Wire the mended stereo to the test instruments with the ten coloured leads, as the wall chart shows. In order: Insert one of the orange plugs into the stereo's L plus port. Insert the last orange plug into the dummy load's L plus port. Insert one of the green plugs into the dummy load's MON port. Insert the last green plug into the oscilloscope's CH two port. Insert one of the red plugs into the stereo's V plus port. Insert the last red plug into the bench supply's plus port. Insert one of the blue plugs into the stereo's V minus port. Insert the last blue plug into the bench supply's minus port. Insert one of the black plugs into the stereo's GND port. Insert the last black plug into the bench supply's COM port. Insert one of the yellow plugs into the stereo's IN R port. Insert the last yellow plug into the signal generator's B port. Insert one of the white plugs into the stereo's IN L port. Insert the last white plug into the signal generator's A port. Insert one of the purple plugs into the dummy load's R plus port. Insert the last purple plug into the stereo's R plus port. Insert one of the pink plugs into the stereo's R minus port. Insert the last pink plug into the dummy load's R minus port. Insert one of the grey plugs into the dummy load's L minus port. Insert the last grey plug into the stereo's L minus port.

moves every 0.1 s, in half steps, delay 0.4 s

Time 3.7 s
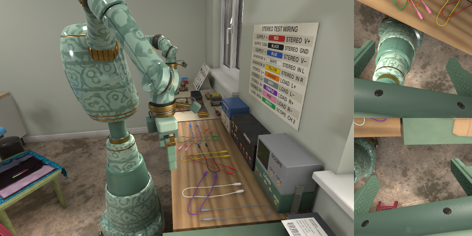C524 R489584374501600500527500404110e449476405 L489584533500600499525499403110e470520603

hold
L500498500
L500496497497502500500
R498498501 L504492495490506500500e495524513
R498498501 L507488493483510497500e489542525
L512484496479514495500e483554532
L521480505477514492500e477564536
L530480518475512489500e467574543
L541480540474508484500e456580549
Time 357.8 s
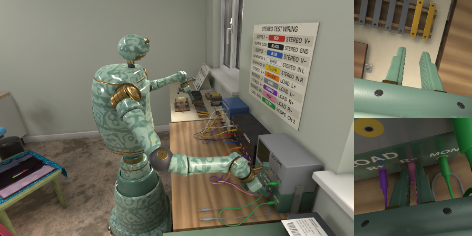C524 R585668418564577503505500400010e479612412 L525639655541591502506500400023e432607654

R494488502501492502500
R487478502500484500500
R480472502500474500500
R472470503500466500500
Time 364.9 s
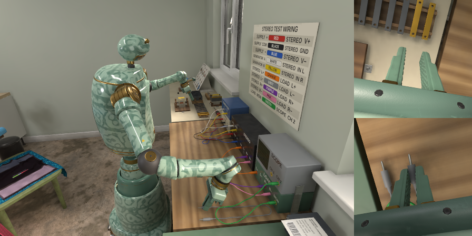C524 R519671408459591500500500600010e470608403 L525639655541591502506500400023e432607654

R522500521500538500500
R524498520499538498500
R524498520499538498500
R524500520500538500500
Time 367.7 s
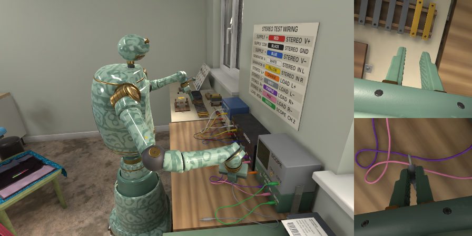C524 R555662435517591537591500458010e474606404 L525639655541591502506500400023e432607654

R524500513500538500500
R524500513500538500500
R522498514500538500500
R523498515500538500500
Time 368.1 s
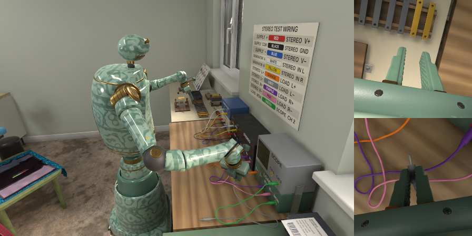C524 R561662438528591530573500431010e475607406 L525639655541591502506500400023e432607654

R522500514500538500500
R523504511500538500500
R524510510499538498500
R526518506499538498500
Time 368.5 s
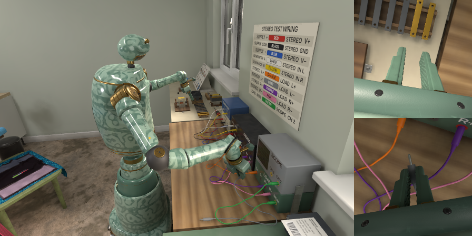C524 R566662441534591522553500415010e477608408 L525639655541591502506500400023e432607654

R526524501500536500500
R522522499500528500500
R513516498500518500500
R504508499500510500500
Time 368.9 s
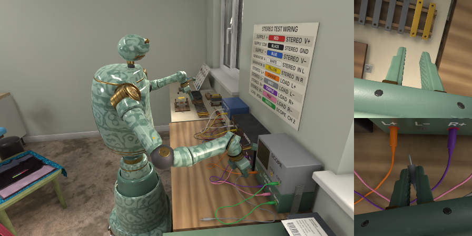C524 R571663444539591511527500404010e481610413 L525639655541591502506500400023e432607654

hold
R500498500
hold
R502498499
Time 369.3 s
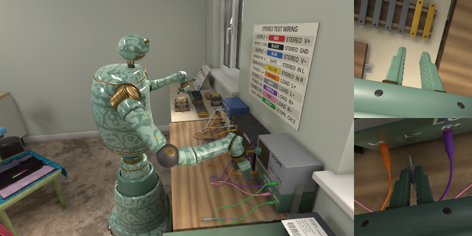C524 R576668444540591503506500400010e485613418 L525639655541591502506500400023e432607654

R509498491
R517498486
R519498489
R519498496
R522498499
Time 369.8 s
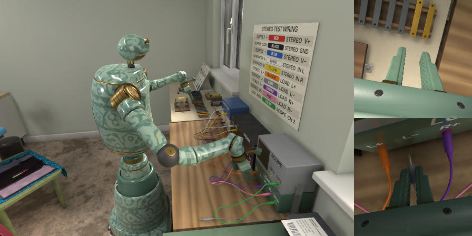C524 R576668443540591502505500400010e485613419 L525639655541591502506500400023e432607654

R526498501
R528500502
R533498501
R526498501
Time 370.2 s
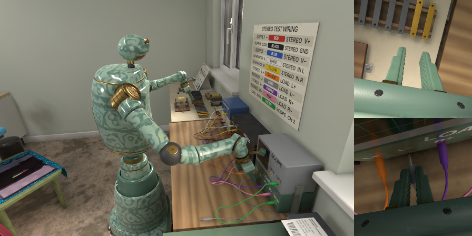C524 R580668441540592502505500400010e488613421 L525639655541591502506500400023e432607654

hold
hold
R506498498
R497498500
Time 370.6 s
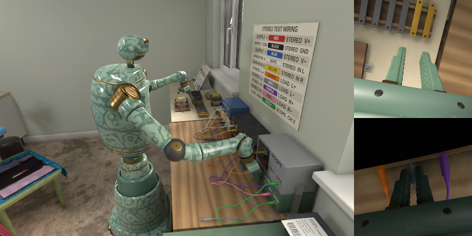C524 R585668442539592502505500400010e493611426 L525638655541591502506500400023e432607654

R494498499
hold
hold
R498498501
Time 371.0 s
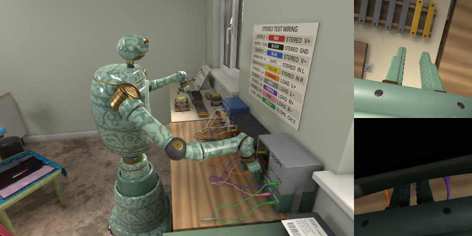C524 R585668442538592502505500400010e493611426 L525639655541591502506500400023e432607654

hold
hold
R497498500
R497498500500500500513
hold
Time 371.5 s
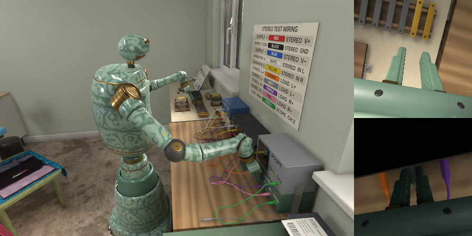C524 R585668442540591502505500400010e492612424 L525639655541591502506500400023e432607654

hold
hold
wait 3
R494492499500494500500
R486480500500486500500
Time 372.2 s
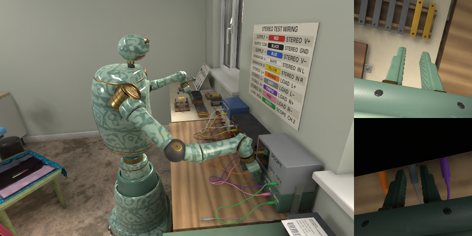C524 R585668442540591502505500400023e492612424 L525639655541591502506500400023e432607654

R477472499500476500500
R473470497500468500500
R471476491500464500500
R471488487500462500500
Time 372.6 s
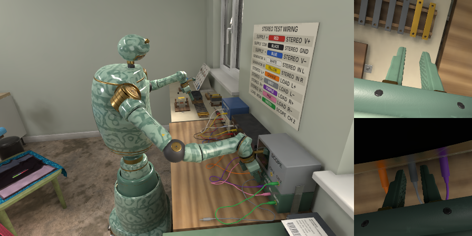C524 R584666441540591503508500400023e491612424 L525639655541591502506500400023e432607654

R471496484500462500500
R471498484503462500500
R472498481501462502500
R472500481500462500500
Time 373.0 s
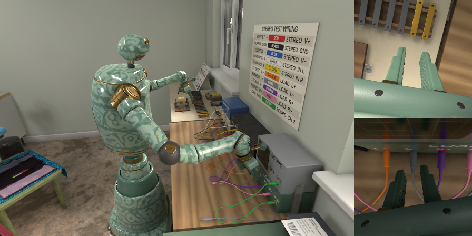C524 R577661440538591514535499406023e485609415 L525639655541591502506500400023e432607654

R470500482500462500500
R470500482500462500500
R470498479500462500500
R470498482500462500500
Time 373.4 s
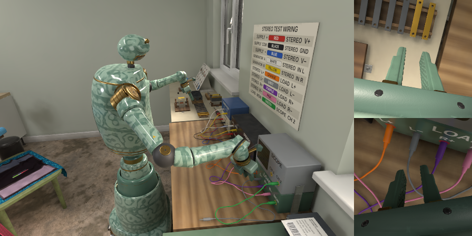C524 R572661437533591523557500418023e482608412 L525639655541591502506500400023e432607654

R470498482500462500500
R469500481500462500500
R469500481500462500500
R469500481500462500500
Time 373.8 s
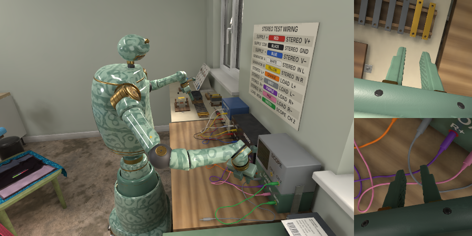C524 R565661433526591532578500438023e479607409 L525639655541591502506500400023e432607654

R470498479501462502500
R470498479500462503500
R469498481500462500500
R468500479500462500500
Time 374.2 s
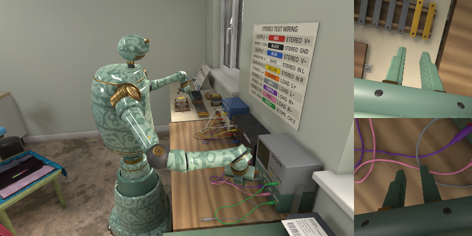C524 R559661429516591538593499462023e478606407 L525639655541591502506500400023e432607654

R469500478500462500500
R470498479500462500500
R469498481500462500500
R468500479500462500500
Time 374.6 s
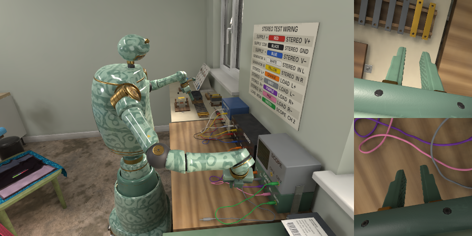C524 R552661424504591541600500490023e478604406 L525639655541591502506500400023e432607654

R469500478500462500500
R469500478498462501500
R469498478498462501500
R468498476500462500500
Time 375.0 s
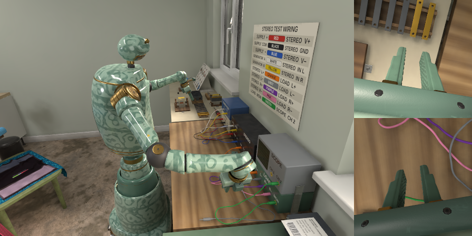C524 R545661419491591540597499523023e478603405 L525639655541591502506500400023e432607654

R468500476500462500500
R468500476500462500500
R469500478500462500500
R471500477500462500500
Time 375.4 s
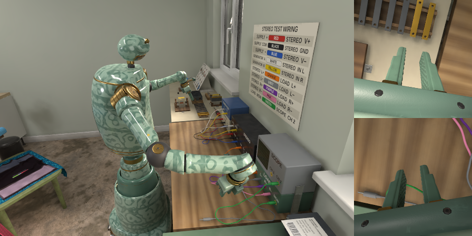C524 R539661414481591536589500546023e478603405 L525639655541591502506500400023e432607654

R471500477500462503500
R471498477500462503500
R471498477500462500500
R470498475500462500500
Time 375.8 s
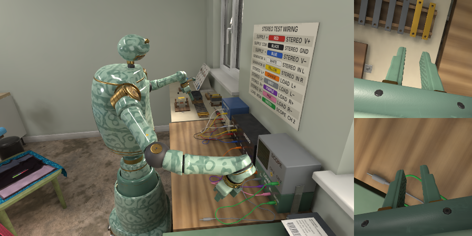C524 R533661409472591529572499570023e477602404 L525639655541591502506500400023e432607654

R470498475500462500500
R473500475500462500500
R474504477500462500500
R478508479500462500500
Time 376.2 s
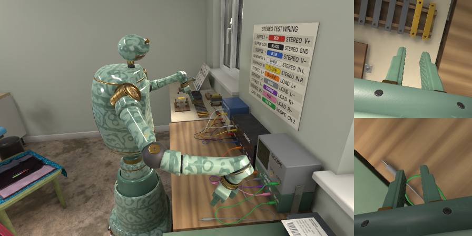C524 R527661404464591520549500587023e475601403 L525639655541591502506500400023e432607654

R484516484500462500500
R491526491500464500500
R497528495500470500500
R500520497500480500500
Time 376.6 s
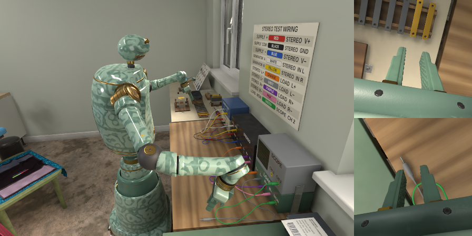C524 R521662399460591509522500598023e471601400 L525639655541591502506500400023e432607654

R499510498500490500500
hold
hold
hold
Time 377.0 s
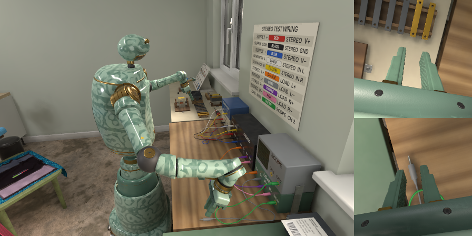C524 R519667397459591499498500600023e470604402 L525639655541591502506500400023e432607654

hold
hold
R501500502
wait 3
R498516497500498500500
R497532495
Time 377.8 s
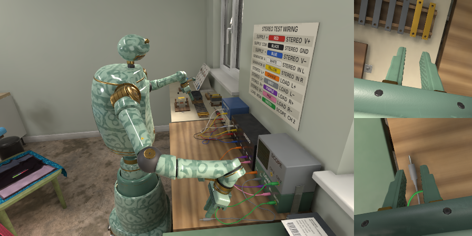C524 R519668397459591498495500600023e470605402 L525639655541591502506500400023e432607654

R497536495
R498530497499498498500
R500518500
hold
